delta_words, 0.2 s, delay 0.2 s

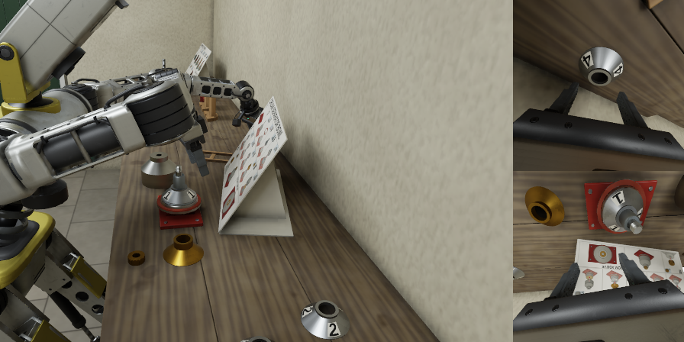R -119 390 893, 28 95 13, -43 0 90, 72. L 49 497 1424, 35 90 27, -61 0 80, 71. Base. Camera 561, 3 41 91, 100 -6 0

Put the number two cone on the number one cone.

R right 70 down 17 near 70 cw 3 L right 0 tipaway 0 B500500500
